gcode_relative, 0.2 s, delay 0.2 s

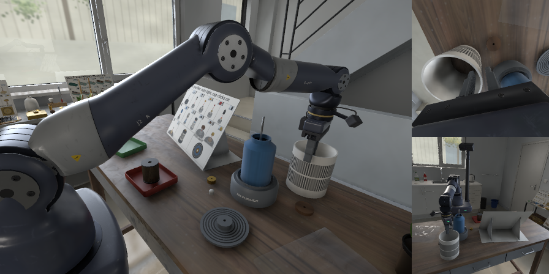R 697 -156 146, -1 0 -100, -99 -17 1, 26. Base. Camera 104 -372 438, 59 70 -40, 77 -64 3

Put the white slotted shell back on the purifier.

G91 G1 X0.0 Y0.0 Z0.0 A-0.2 B-0.1 C0.0 S25.7
